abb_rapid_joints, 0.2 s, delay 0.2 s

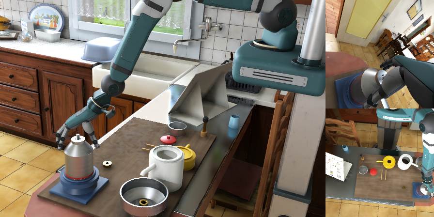R joints -33 72 85 -13 0, 577 352 178, 0 0 -100, 84 54 0, 96, tips 15 -13 123, 21 106 124, 4 106 125. Torso joints 980. Camera -49 1162 750, 35 -85 -39, -91 -40 6
MoveAbsJ [-32.9,71.6,84.5,-13.1,-0.1], vmax, fine, tool0;
g_MoveTo 96.0;
Set_thumb [15.1,-12.6,122.9];
Set_index [21.0,105.9,123.9];
Set_middle [4.0,106.3,125.1];
Set_torso [980.2];

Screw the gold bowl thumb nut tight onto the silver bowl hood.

MoveAbsJ [-32.9,63.0,90.2,-10.1,-0.1], vmax, fine, tool0;
Set_thumb [15.2,-13.1,123.0];
Set_index [21.0,106.6,124.4];
Set_middle [4.0,106.4,125.0];
